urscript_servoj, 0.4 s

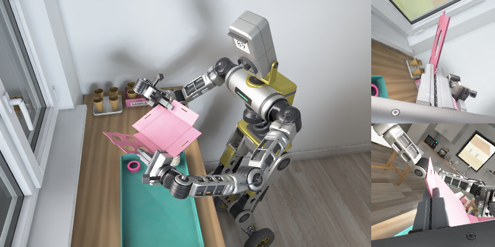R joints 45 23 -13 94 -58 87 -97, 422 -72 313, -25 97 0, 62 16 77, 1. L joints 68 23 -28 52 -61 71 -13, 638 114 320, 26 -97 0, -59 -16 79, 1. Torso joints 406. Base. Camera 881 898 1147, -36 -67 -65, -88 48 0
servoj([0.7921, 0.3970, -0.2228, 1.6478, -1.0052, 1.5214, -1.6976]) # right
rq_move(253) # right
servoj([1.1933, 0.4081, -0.4859, 0.9123, -1.0625, 1.2391, -0.2316]) # left
rq_move(253) # left
set_torso([0.406])
set_base([0.000, 0.000, 0.0000])

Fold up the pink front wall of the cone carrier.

servoj([0.7932, 0.4204, -0.2518, 1.6222, -0.9741, 1.5087, -1.5384]) # right
rq_move(254) # right
servoj([1.1398, 0.4348, -0.4124, 1.1452, -1.1479, 1.2038, -0.6051]) # left
rq_move(255) # left
set_base([0.000, 0.000, 0.0001])
